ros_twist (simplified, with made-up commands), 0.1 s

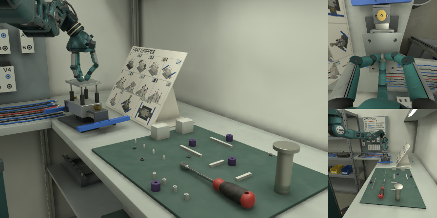R 670 137 176, 0 0 -100, -36 93 0, 9, tips 0 -13 151, 13 8 152, -9 5 151. Base. Camera -393 -400 361, 94 21 -26, 22 -98 0

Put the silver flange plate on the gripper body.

twist: {linear: {x: 0.003, y: -0.005, z: -0.019}, angular: {x: 0.00, y: 0.00, z: 0.00}}
gripper: {position: 0.032}
thumb: {thumb_x: 0.000, thumb_y: 0.000, thumb_z: 0.000}
index: {index_x: 0.000, index_y: 0.000, index_z: 0.000}
middle: {middle_x: 0.000, middle_y: 0.000, middle_z: 0.000}
cmd_vel: {linear: {x: 0.000, y: 0.000}, angular: {z: 0.00}}
